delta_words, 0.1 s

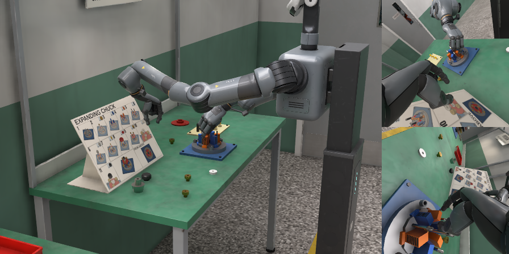R 65 717 2152, -38 85 36, -65 3 -76, 15, tips 17 24 123, 25 68 125, 6 44 74, -13 40 66. L -162 639 2082, 0 100 1, -73 0 -68, 16, tips 17 -24 124, 25 -69 125, 6 -44 74, -13 -40 66. Base. Camera 813, 0 31 95, 100 0 0

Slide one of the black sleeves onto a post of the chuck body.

R up 39 tipaway 0 close 1t500500500i500500500m500500500r500501499 L right 0 close 1t500501500i500500500m500500499r500500500 B500500500
